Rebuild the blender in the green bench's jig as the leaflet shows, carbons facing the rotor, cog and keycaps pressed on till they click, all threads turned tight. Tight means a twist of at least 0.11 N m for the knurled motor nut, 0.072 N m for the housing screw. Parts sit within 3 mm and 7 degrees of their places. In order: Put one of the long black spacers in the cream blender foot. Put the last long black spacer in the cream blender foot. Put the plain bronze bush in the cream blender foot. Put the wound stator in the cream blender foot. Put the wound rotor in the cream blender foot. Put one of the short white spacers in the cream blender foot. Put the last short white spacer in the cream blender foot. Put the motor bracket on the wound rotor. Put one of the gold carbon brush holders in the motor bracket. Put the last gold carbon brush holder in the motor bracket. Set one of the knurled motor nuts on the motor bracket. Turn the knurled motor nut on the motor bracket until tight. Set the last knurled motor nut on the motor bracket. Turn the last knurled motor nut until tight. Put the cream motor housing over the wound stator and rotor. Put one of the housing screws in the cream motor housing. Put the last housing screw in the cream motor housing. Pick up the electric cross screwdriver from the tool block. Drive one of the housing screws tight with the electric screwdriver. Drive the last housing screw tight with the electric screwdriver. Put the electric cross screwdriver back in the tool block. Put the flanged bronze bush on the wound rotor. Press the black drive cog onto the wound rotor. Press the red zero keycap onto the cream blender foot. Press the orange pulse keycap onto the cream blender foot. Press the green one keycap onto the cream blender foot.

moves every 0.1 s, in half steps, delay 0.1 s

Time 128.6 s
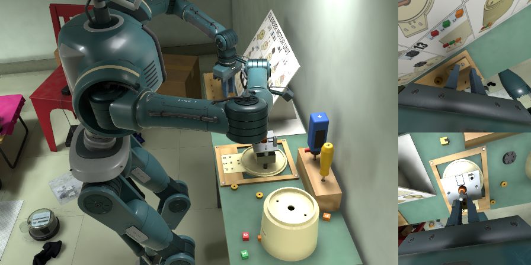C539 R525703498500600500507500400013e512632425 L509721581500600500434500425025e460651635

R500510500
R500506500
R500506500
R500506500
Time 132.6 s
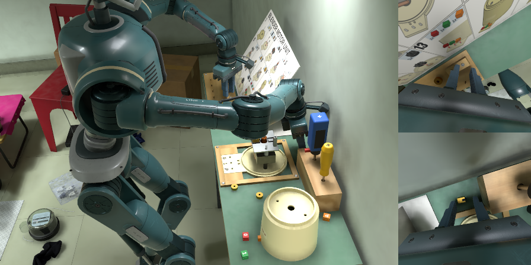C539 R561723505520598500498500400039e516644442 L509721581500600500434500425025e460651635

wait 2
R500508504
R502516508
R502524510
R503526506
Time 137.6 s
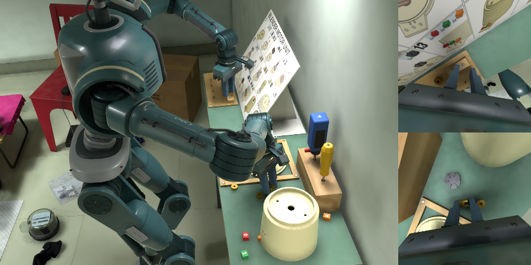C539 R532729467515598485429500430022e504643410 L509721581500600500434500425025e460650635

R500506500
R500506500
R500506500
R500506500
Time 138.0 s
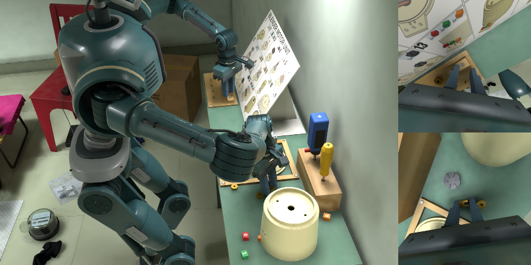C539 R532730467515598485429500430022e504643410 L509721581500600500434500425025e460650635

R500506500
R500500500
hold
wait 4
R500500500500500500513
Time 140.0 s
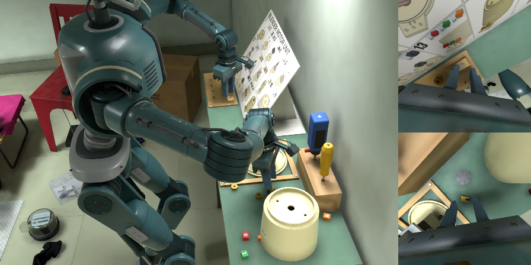C539 R532722467514599495467500406035e501638405 L509721581500600500434500425025e460650635

R500494500502434510500
R500496500499434511500
R500498500500434509500e502490501
R498502499498434508500
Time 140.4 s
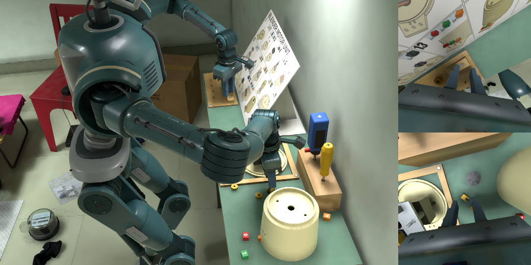C539 R532721467508600501514500401030e500637403 L509721581500600500434500425025e460650635

R499506497496436507500
R499510497495440509500
R499510497496450507500
R498508499497462505500
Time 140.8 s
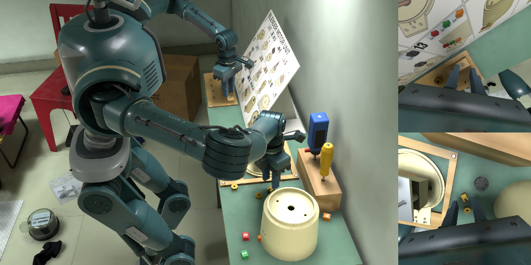C539 R532722467502600502556500417030e501636404 L509721581500600500434500425025e460650635

R500506500498476504500
R500504500499486502500
R501502498498490499500
R500502500498494499500
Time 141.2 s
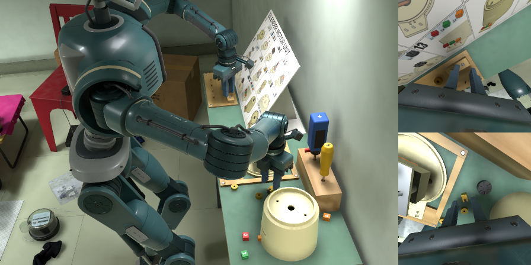C539 R532724466500600500569500428030e501636405 L509721581500600500434500425025e460650635

hold
R500500500
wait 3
R502510501
R502522501500498500500
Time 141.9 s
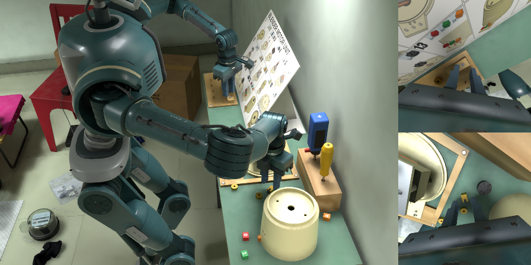C539 R532724467500600500570500428030e502636405 L509721581500600500434500425025e460650635

R500526500
R500522500
R500516500
R500512500
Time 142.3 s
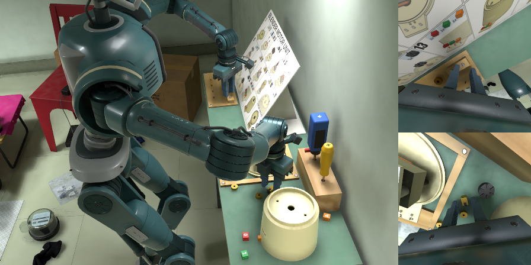C539 R532728467500600500571500429030e502639406 L509721581500600500434500425025e460650635

hold
hold
hold
R500500500500500500470
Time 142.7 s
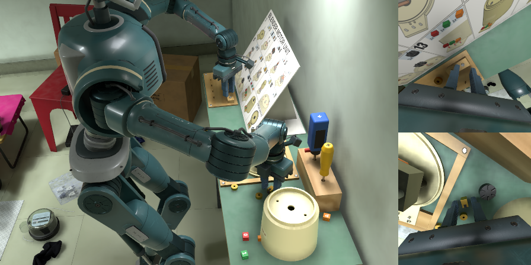C539 R532730467500600500571500429030e503639407 L509721581500600500434500425025e460650635

hold
hold
hold
hold
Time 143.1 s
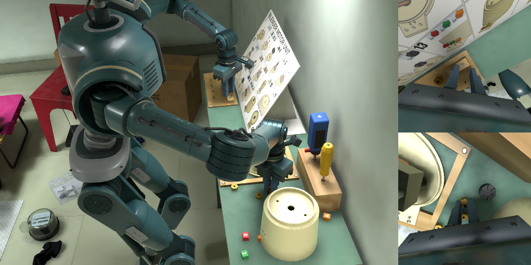C539 R532730467500600500571500429013e503639407 L509721581500600500434500425025e460650635

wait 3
R501488503500502500500
R501476507500506500500
R502456517500512500500e506474506
R504442527500518500500
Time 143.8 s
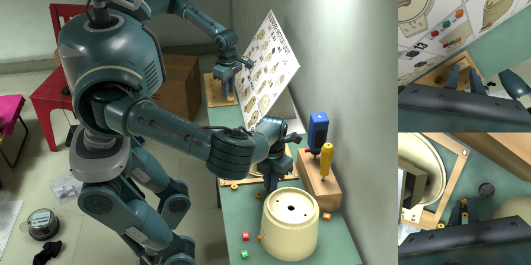C539 R532726468500600500568500427013e503638407 L509721581500600500434500425025e460650635

R506424540500524500500
R507414547502528501500
R507408551502532501500
R506410553500534500500
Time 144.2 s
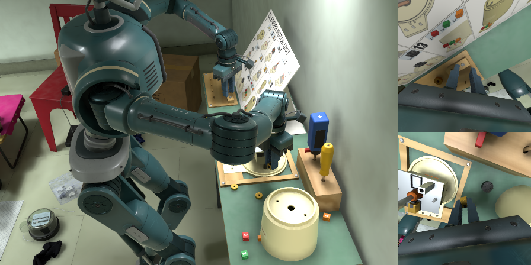C539 R533710476500600500554500416013e504631410 L509721581500600500434500425025e460650635

R508420554500534500500
R508432557500534500500e518464543
R508450557500536500500e518468548
R508468554500534500500
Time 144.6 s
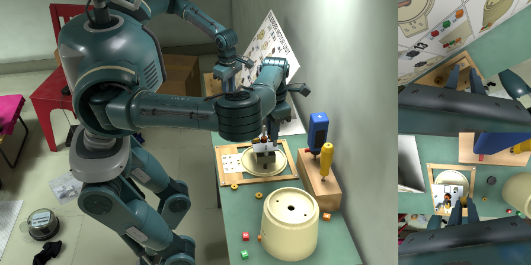C539 R535694487500600500531500405013e508624417 L509721581500600500434500425025e460650635

R509488548502530501500
R506504540503524499500
R504524527501518498500
R504536518500512500500
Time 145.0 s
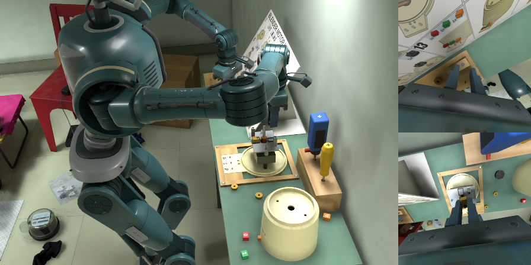C539 R536692497500600500511500401013e511621426 L509721581500600500434500425025e460650635

R502534510500508500500
R502526505
R501518503
R500510500
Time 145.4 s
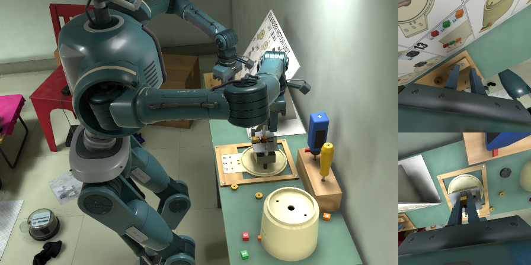C539 R536699499500600500506500400013e513625429 L509721581500600500434500425025e460650635

R500504500
hold
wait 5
R497512501
R497522501502498501500
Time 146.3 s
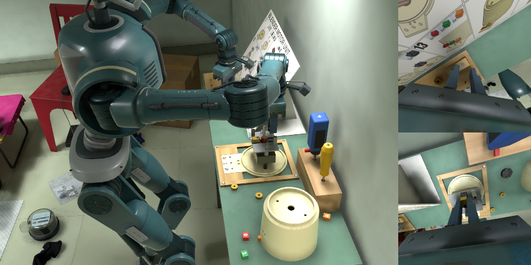C539 R536700499500600500506500400013e513626430 L509721581500600500434500425025e460650635

R497528501
R500522500
R500516500
R500512500
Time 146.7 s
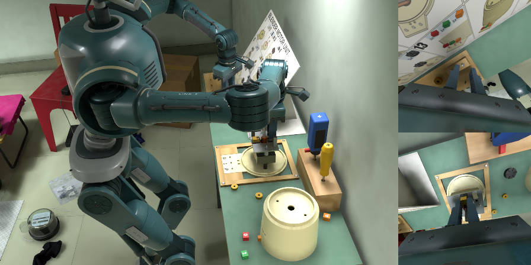C539 R536705499500600501507501400013e513628430 L509721581500600500434500425025e460650635

R500508500
R501506498
R501506498
R501506498
